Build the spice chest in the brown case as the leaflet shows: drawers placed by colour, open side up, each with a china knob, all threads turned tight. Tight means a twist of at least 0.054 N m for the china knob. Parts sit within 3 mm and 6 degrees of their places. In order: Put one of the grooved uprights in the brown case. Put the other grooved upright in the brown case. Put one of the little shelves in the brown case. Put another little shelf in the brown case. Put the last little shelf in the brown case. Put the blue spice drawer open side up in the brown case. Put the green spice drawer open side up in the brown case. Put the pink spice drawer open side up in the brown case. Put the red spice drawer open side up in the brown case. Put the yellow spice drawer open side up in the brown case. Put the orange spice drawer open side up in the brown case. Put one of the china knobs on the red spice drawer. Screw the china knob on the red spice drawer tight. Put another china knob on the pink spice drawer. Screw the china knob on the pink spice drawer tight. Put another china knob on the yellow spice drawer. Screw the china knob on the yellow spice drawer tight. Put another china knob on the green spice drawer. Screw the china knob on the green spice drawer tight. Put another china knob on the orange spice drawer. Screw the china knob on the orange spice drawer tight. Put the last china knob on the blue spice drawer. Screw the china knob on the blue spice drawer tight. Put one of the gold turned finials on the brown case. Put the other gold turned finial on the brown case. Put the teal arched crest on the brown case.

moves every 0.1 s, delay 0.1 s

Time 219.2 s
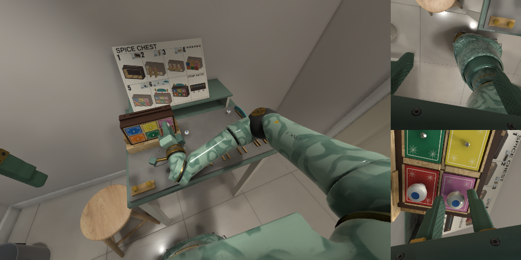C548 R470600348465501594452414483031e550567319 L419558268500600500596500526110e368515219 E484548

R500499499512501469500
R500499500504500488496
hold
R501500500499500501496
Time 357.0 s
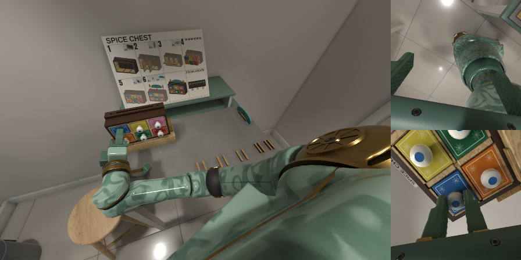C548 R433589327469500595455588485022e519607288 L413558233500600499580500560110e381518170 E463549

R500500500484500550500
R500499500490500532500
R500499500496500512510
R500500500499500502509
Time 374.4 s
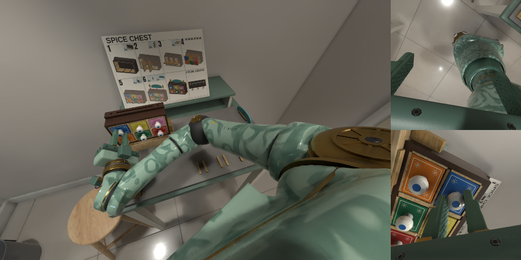C548 R433589327469501595441422481022e506576319 L413558233500600499580500560110e382518170 E463549

R501500500483500554500e508516494
R500499500482500555500
R500499500482500556500
R501500500482500556500
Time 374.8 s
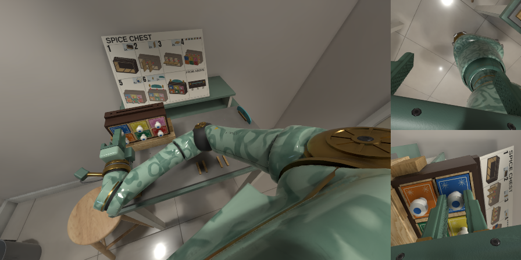C548 R433589327469501595508400504022e509583316 L413558233500600499580500560110e382518170 E463549

R501500500482500556500
R500500499482500556500e507515489
R500500499482500556500
R500500500482500556500
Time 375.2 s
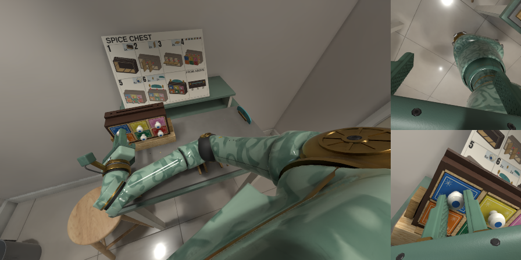C548 R433589327469501595578443526022e513590311 L413558233500600499580500560110e381518170 E463549

R501500500482500555500
R501500500482501556500e506514485
R501500500482501556500
R500500499482500556500
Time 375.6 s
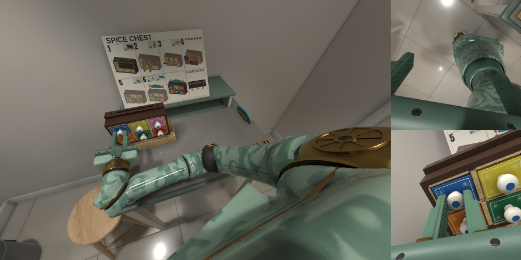C548 R433589327469501595592526530022e516597305 L413558233500600499580500560110e381518170 E463549

R500500499482500556500
R501500499482501556500e504511483
R501500499482501555500
R500500500482500555500
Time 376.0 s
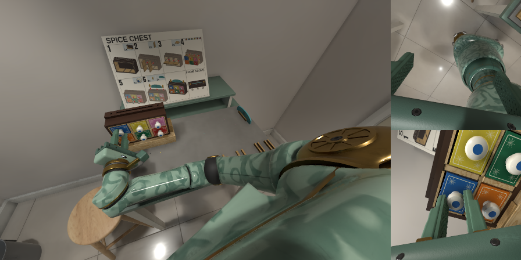C548 R433589327469501595540591512022e518602297 L413558233500600499580500560110e381518170 E463549

R500500500482500556500
R501501500482500554500e503508481
R501501499485500546500
R500501499488500537500
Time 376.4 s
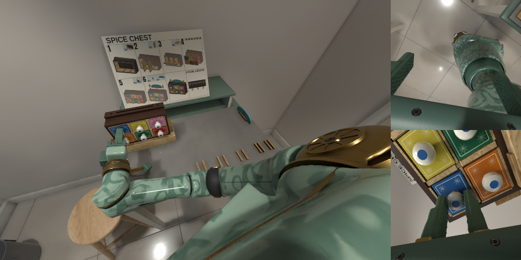C548 R433589327469500595462591487023e519606289 L413558233500600499580500560110e382518170 E463549

R500500499489500532500
R500500499489500530500e501503491
R500500499490500530500
R500500499491500528500
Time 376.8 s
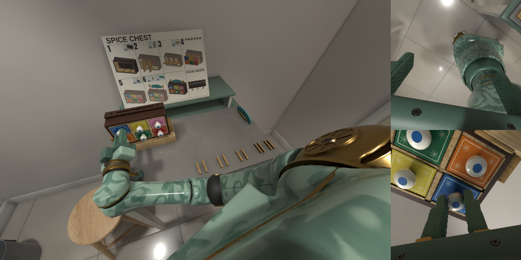C548 R433589327469501595423559475023e519608284 L413558233500600499580500560110e382518170 E463549

R500500499494500518500
R500500499498500506511
hold
hold
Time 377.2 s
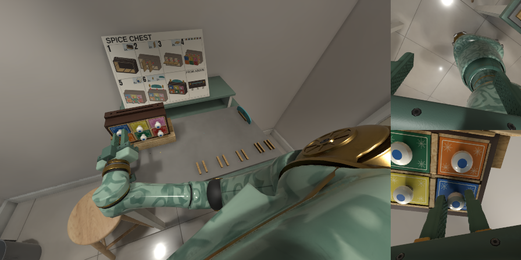C548 R433589327470501595411534471034e519609281 L413558233500600499580500560110e382518170 E463549

hold
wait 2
Re500498512
Re499492529
R500499501500500501500e497486539
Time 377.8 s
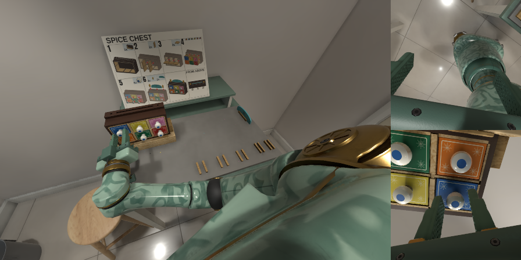C548 R433589327469500595411534471034e519608283 L413558233500600499580500560110e382518170 E463549

Re495482540
Re493480537
Re492478534
R500498501e491477530
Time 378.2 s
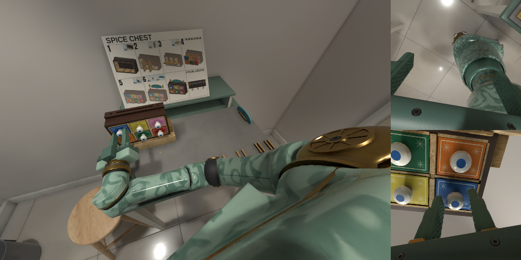C548 R433589327469500595411534471034e517602299 L413558233500600499580500560110e382518170 E463549

Re490476527
Re489474524
Re489474521
R500499500e488473518
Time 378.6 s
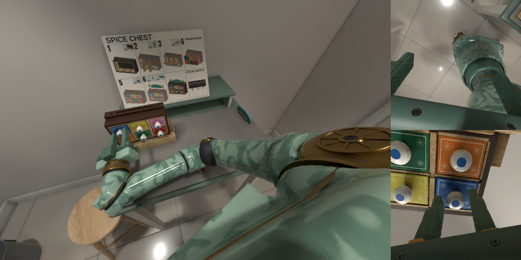C548 R433589327469500595411534471034e513591310 L413558233500600499580500560110e382518170 E463549

Re487473516
R500499500499500500500e487473514
Re487473511
R500499499e487473508
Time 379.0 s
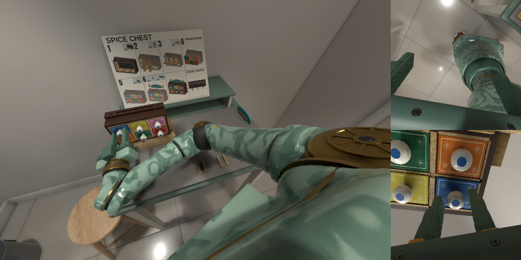C548 R433589327469500595411534471034e508580318 L413558233500600499580500560110e382518170 E463549

R501499495e490482503
R503498485498500499500e498506494
R499497480494500498500e500517488
R489494484488501495500
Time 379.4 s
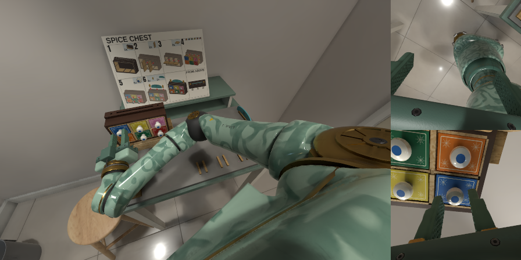C548 R433589326469501595411535471034e505574319 L413558233500600499580500560110e382518170 E463549

R477492489482501492500
R467490489475500489500e472474490
R466490486472498488500
R473493482472498488500
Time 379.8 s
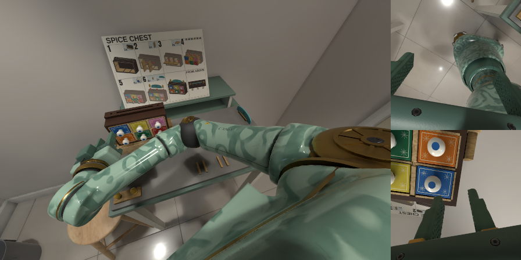C548 R427586319471523593414536464034e497571313 L413558233500600499580500560110e382518170 E463549

R485499479473498489500e484481490
R499505475473497489500e491477500
R512510471472497489500e499472512
R524515469470497489500e506472521
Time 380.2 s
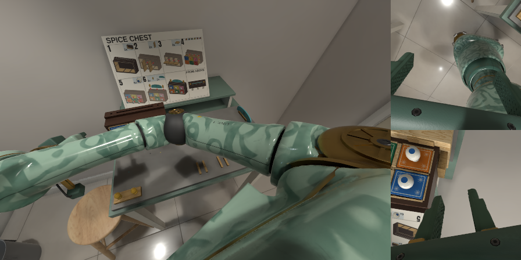C548 R417585311476562575421532448034e490561310 L413558233500600499580500560110e382518170 E463549

R534519469469497488500e514476526
R541523469468497487500e520488526
R544524469469497488500
R545525471471498490500
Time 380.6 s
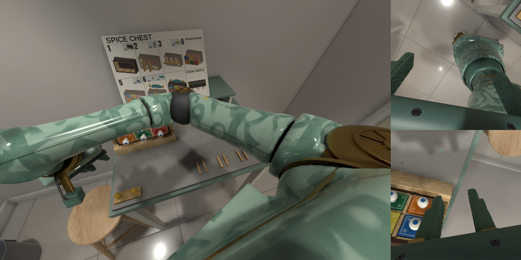C548 R430593297488593535429517431034e495552319 L413558233500600499580500560110e382518170 E463549

R540523476477499492500
R532520482485499494500e521523509
R521514489492500496500e513517504
R510507495
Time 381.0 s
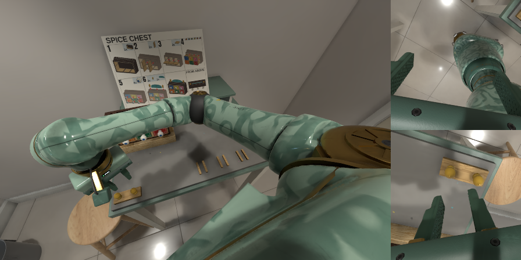C548 R446602286499600503432501426034e505561326 L413558233500600499580500560110e381518170 E463549

hold
hold
hold
R502510500
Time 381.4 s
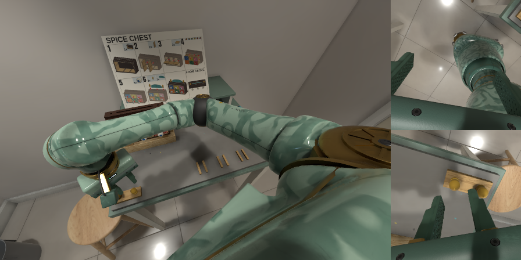C548 R449604285500600500432500427034e506563326 L413558233500600499580500560110e382518170 E463549

R503520499500499500500
R503523500
R502520500
R501518500e505517494
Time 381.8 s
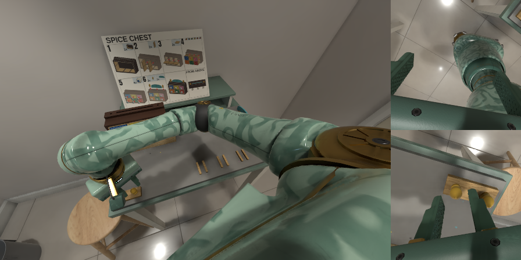C548 R450611285501600500433500426034e508568325 L413558233500600499580500560110e382518170 E463549

R500516499e504516493
R500510499
hold
R501500500
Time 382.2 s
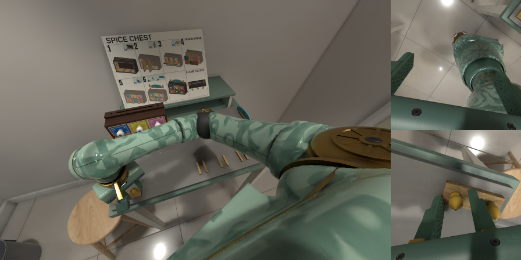C548 R450617285500600500433500426034e510574323 L413558233500600499580500560110e382518170 E463549

R501499500500500500466
hold
R500500500
hold
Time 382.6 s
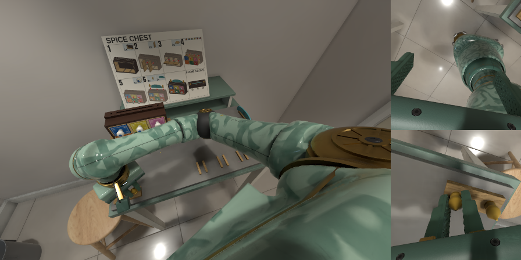C548 R450617285500600500433500426017e510574323 L413558233500600499580500560110e382518170 E463549

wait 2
R499487501
R497472505
R491459517e493469511
R486453528e493465511
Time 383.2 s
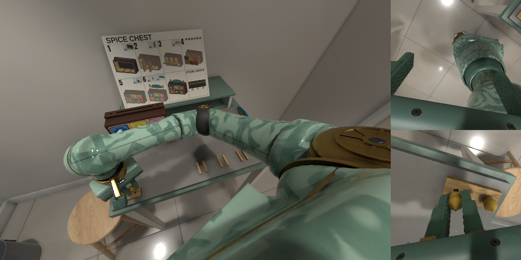C548 R449612286500600500433500426016e509569325 L413558233500600499580500560110e382518170 E463549

R481451537e493463509
R478451543e493464506
R477454546500500501500
R477457549
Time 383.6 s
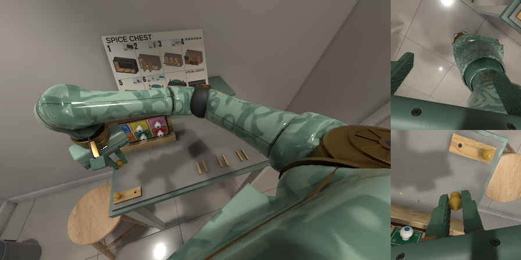C548 R442592300501600499433500426016e506554328 L413558233500600499580500560110e382518170 E463549

R477462551
R476467553501499501500e483478488
R478475552e479484483
R481483549
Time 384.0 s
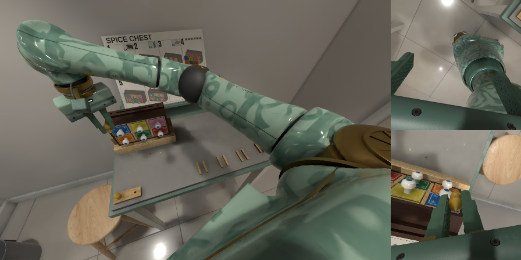C548 R431575322500600498433499426016e500542326 L413558233500600499580501560110e381518170 E463549

R487493539
R492501527
R496503515501500500500
R499502505501500500500
